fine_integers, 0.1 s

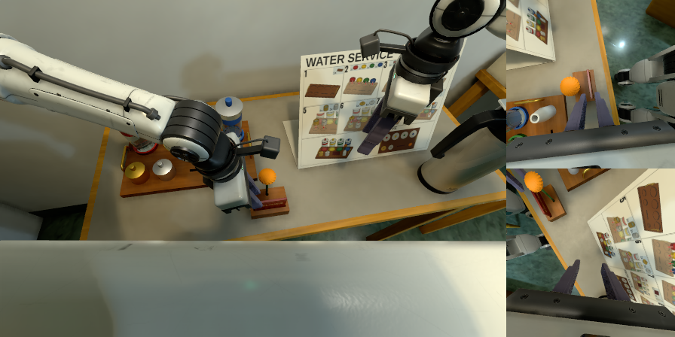R 432 -255 179, -1 0 -100, 91 -42 -1, 52. L 320 -4 103, 4 -30 -95, -99 -14 0, 21. Base. Head 0 60. Camera 136 0 558, 50 0 -87, 0 -100 0
43182,-25472,17858,-26480,-16892,156,5203,32021,-359,10321,22056,-19073,3461,2080,0,0,0,16,10493

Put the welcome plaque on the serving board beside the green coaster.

43192,-25481,17851,-26480,-16888,158,5202,32242,-820,8508,21791,-19336,3416,2080,1,1,1,11,10488
